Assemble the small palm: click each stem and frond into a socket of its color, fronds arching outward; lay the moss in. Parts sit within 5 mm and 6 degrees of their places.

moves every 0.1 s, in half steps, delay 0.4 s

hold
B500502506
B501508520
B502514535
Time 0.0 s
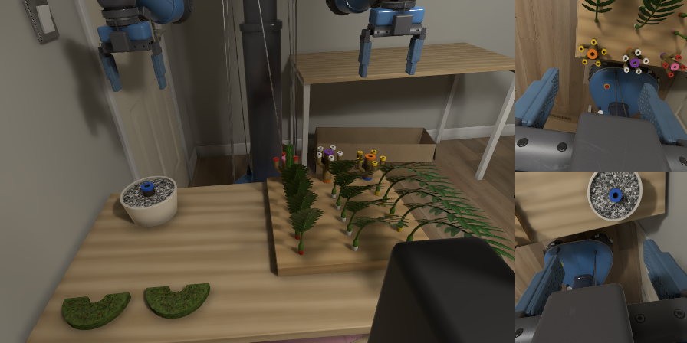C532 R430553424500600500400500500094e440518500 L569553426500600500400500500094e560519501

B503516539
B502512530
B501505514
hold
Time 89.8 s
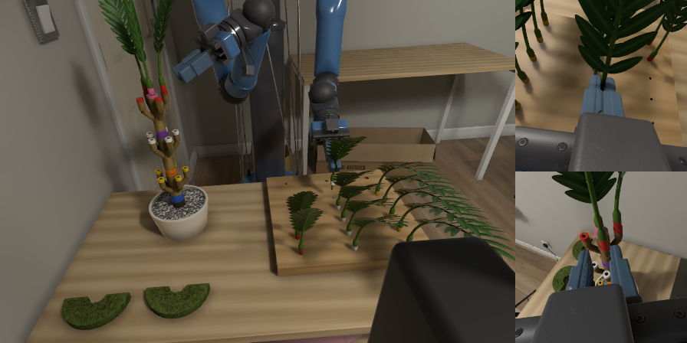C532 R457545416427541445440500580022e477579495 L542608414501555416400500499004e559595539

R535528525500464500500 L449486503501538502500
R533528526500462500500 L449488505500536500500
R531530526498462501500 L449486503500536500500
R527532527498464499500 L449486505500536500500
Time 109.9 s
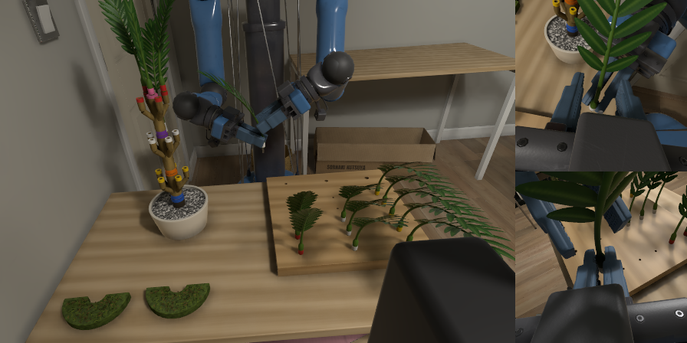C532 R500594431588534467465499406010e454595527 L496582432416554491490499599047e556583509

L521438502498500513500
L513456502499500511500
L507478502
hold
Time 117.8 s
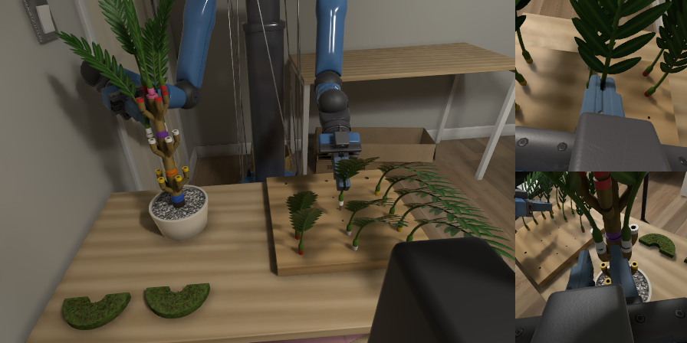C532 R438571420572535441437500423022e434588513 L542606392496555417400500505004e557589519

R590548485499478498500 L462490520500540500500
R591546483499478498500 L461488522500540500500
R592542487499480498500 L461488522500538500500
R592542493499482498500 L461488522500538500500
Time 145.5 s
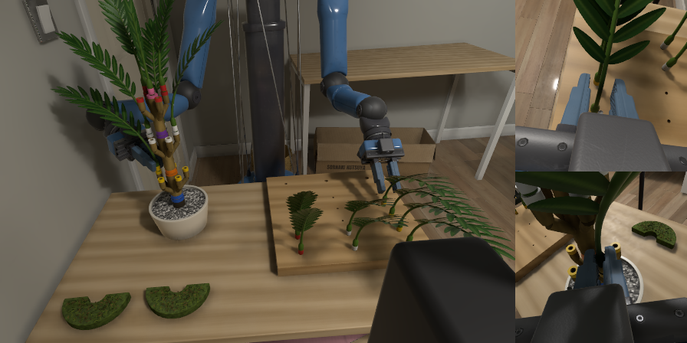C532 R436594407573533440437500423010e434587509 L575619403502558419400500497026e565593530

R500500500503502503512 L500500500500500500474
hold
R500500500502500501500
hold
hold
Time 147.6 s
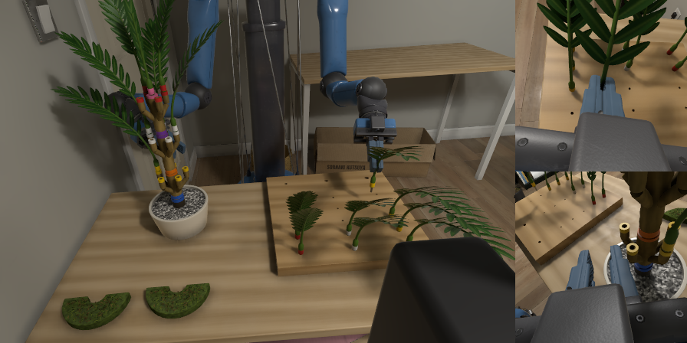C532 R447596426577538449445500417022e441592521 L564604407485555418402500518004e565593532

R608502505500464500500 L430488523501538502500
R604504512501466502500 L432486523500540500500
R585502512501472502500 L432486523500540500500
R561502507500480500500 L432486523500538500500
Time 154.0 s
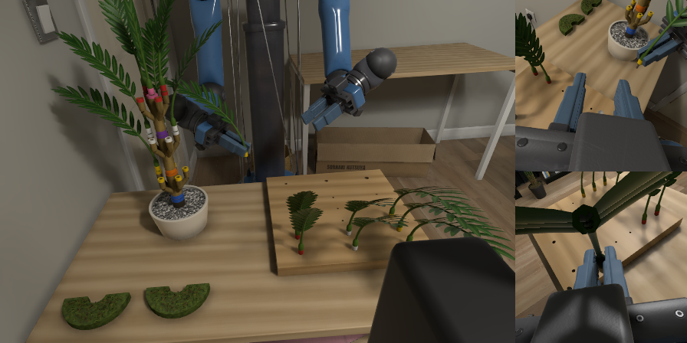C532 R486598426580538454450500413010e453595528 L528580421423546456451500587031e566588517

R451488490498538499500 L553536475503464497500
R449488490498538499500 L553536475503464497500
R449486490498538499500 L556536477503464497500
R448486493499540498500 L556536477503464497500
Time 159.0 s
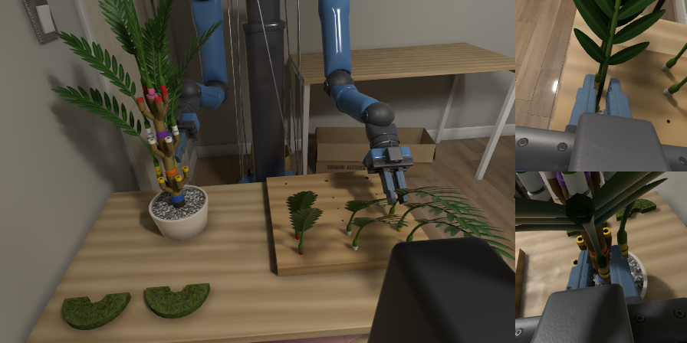C532 R442594413493540409400500508022e455596541 L575619391503558419400500497008e566588519

R500496513 L500482506491500499500
R502486533 L499462504
R508484539500498500500 L499452502
R516490533500494500500 L496456501500504500500
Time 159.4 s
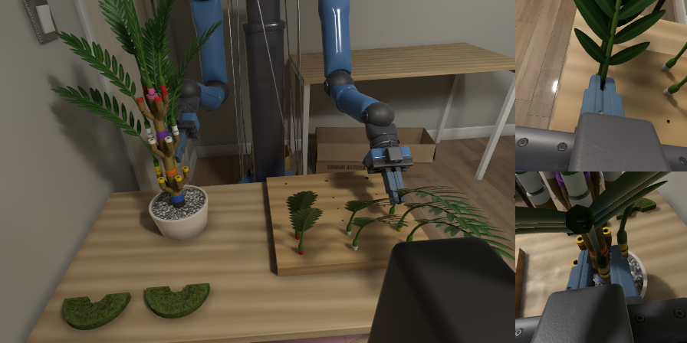C532 R442594412493541409400501508022e455596541 L575618391502558418400500497004e566588519

R531500520500486500500 L488468502500510500500
R549510510500474500500 L476480503500520500500
R562516504500466500500 L466488504500528500500
R568518498500464500500 L458492507500534500500
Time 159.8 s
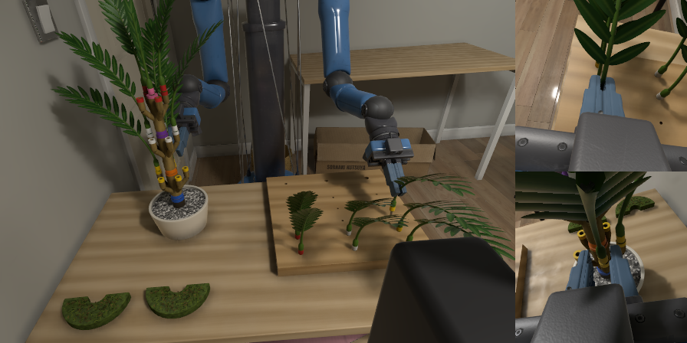C532 R442592418493541409400501508022e456596546 L575612392503554416400500497004e566589520

R572520495500462500500 L452494508500538500500
R573520492500460500500 L451498511500538500500
R570520489500460500500 L453500510500538500500
R569518487500462500500 L453498510501540502500
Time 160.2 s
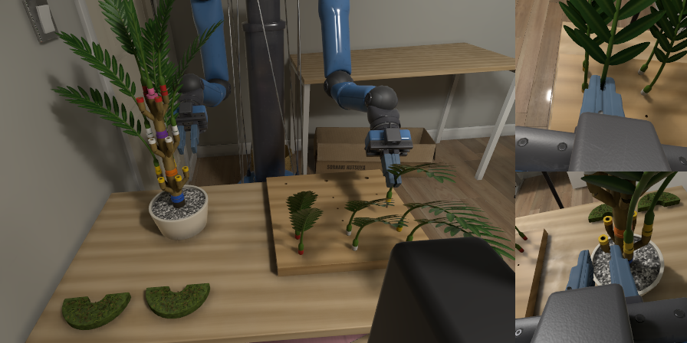C532 R452594421509541409400500490022e456596549 L571607393491554417401501511004e567589520

R571518485500462500500 L454498512501540502500
R571518485500460500500 L454498512500538500500
R569518485500460500500 L454498512500538500500
R569516485499462498500 L454498514500538500500
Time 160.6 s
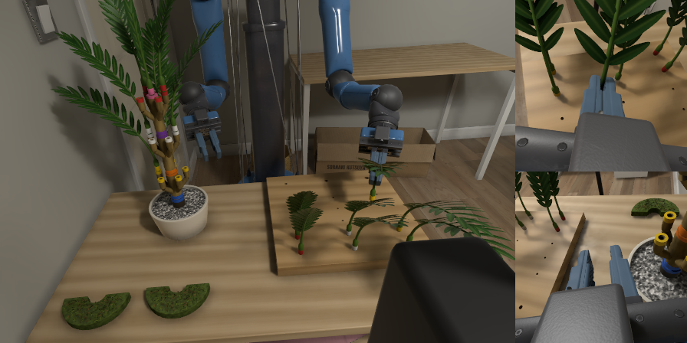C532 R468598419535541416408500462022e455596545 L560606395468555422408501539004e568588518

R569516485499462498500 L456496513500538500500
R567518486500462500500 L455498516500540500500
R565518488501462502500 L455498516500538500500
R565518488500462500500 L456496513501538502500
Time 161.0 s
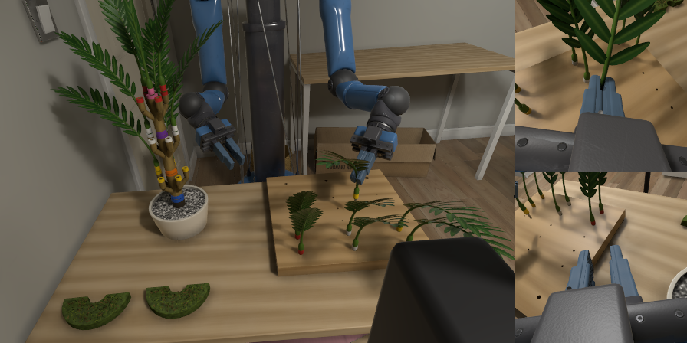C532 R484602416558541430423500436022e455596535 L550606398446554435423500564004e569586514

R566518490500462500500 L457496515501538502500
R564518491500462500500 L457498517500538500500
R556514491500468500500 L459500517500538500500
R542510493500474500500 L458498515502540499500
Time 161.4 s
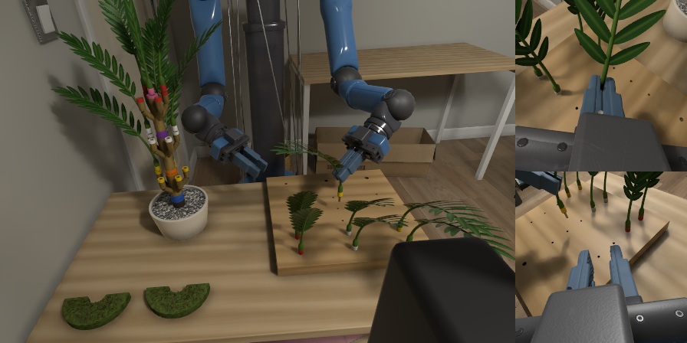C532 R499606413576541449444500417022e455593522 L540605401430554453445501583004e569582507

R526506496501484502500 L459496517502538499500
R510502499 L461498516499536498500
R502500499500498500500 L465498515499532498500
L474496512500526500500
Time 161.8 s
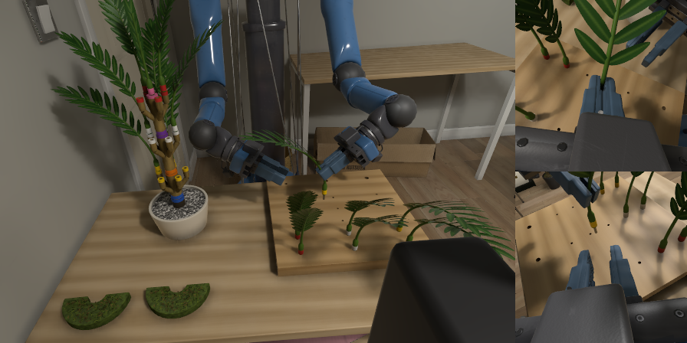C532 R513610410587540472469500405022e457588507 L530605404419554476472501596004e569576498

L483498507500516500500
hold
R499500502 L500500500500502500500
hold
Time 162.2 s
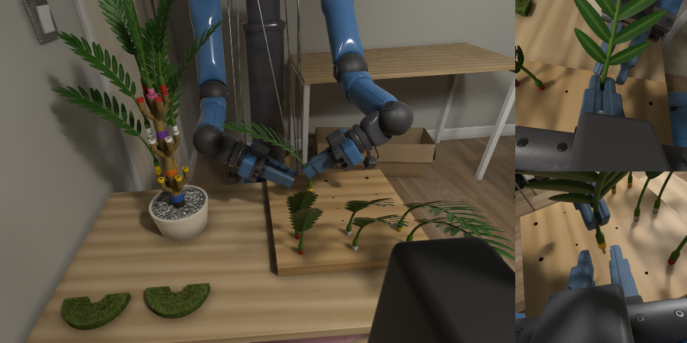C532 R516611410589541479477500403022e458586502 L521604408416554499499500600004e566566488

hold
hold
R515506495
R531512491
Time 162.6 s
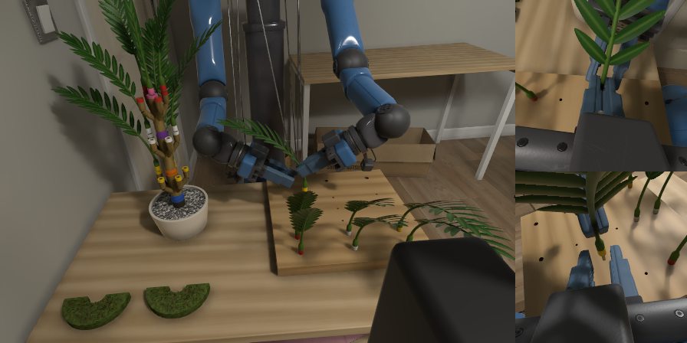C532 R516611410589541479477500403022e458586502 L519604408416554506507500600004e565563485

R533514492500502500500
R529514493
R524510495
R517506495
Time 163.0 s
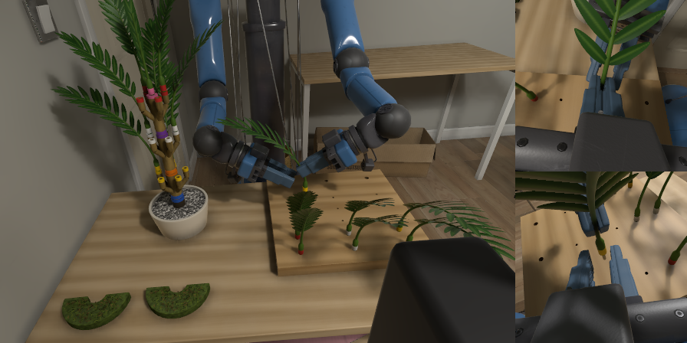C532 R517612409589541479477500403022e459586502 L519604408416554506507500600004e565563484

hold
R502500499
R500500500500500500478
hold
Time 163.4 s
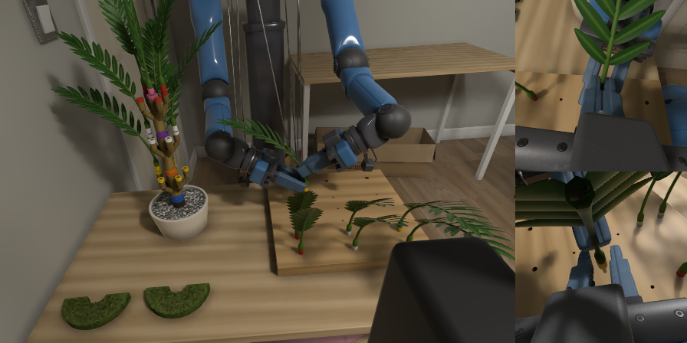C532 R524615408589540478476500403022e461585500 L519604408416554506507500600004e565563484

hold
hold
hold
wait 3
L501498504500500500514
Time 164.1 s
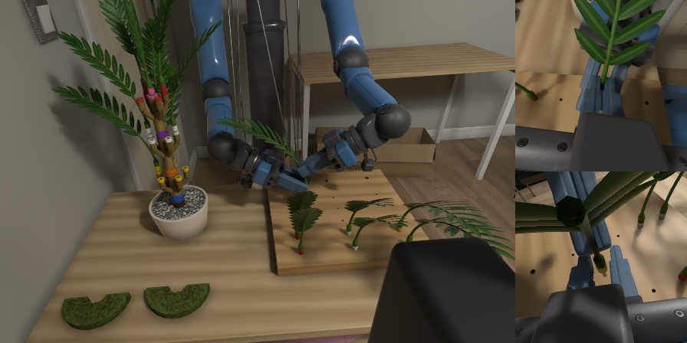C532 R525615407589540478476500403022e462584499 L519604408416554506507500600004e565563484

hold
hold
hold
hold
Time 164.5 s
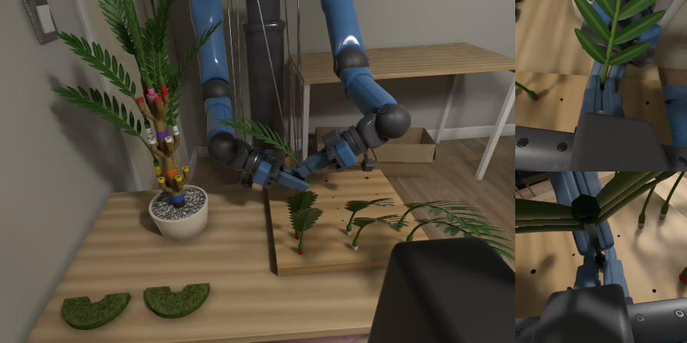C532 R525615408589540478476500403010e462584499 L519604408416554505506500600004e565562484

hold
L502498499500500500540
L515486500501500502540
L530470497501500502540
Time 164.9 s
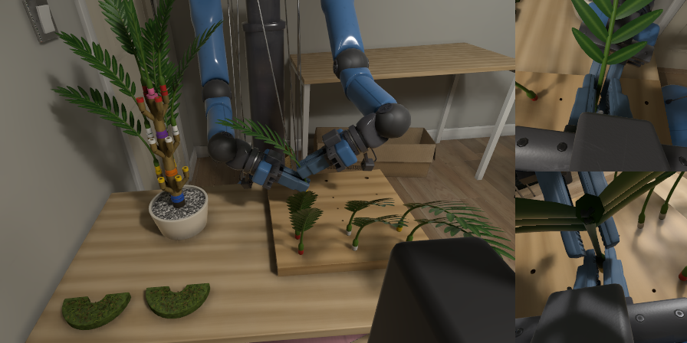C532 R525615407589540478476500403010e462584499 L519604409416554505506500600018e565563485

L537454497499500504529
L535442498501500510500
L531432499502500514500
L527424500500502515500
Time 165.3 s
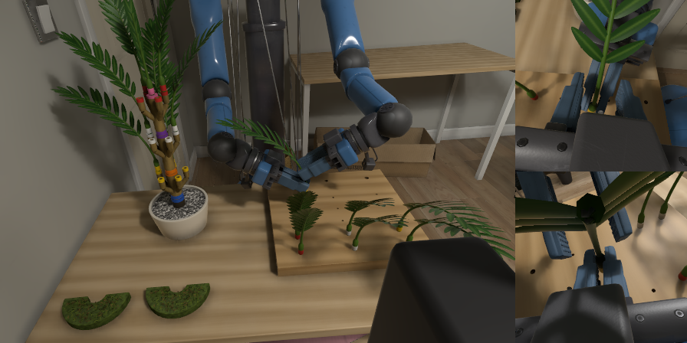C532 R525615407589540478476500403010e462584499 L521603408416554505506500600047e566563485

L523432501500502515500
L518446499502500512500
L510470499
hold
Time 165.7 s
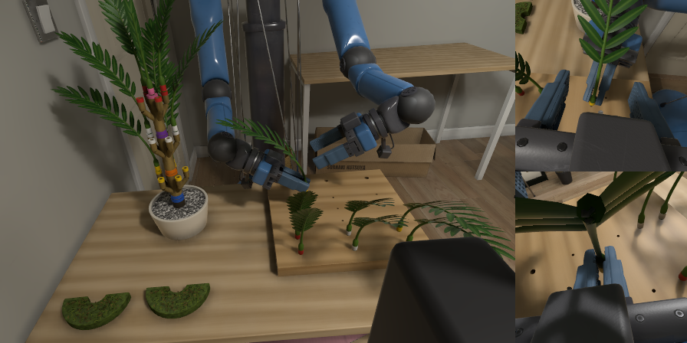C532 R525615407589540478476500403010e462584499 L529591408413548505506500600076e571562484

hold
hold
R493494498500510500500 L502504506499492498500
R484492496500520500500 L506508513500482494460
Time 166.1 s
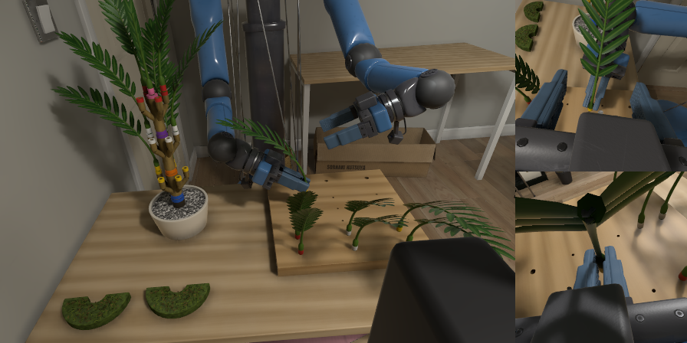C532 R525615407589540478476500403010e462584499 L533580408409541506506500600076e574560483

R479490498499528498500 L508512520501474489460
R474486496499534498500 L509514522500468485460
R471484494499536498500 L509516524502466485500
R469484495499536498500 L512516526502466487500
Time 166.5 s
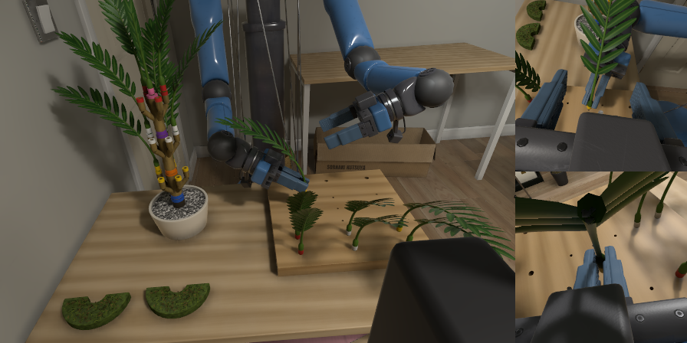C532 R524615407587541474471500404010e461585500 L533580408410543502502500600076e574562484

R469486495499538498500 L512516526504468486460
R469486495498538499500 L511516524504468486500
R469486495498536501500 L512516526504466486500
R467488495500536500500 L512516526507466488500
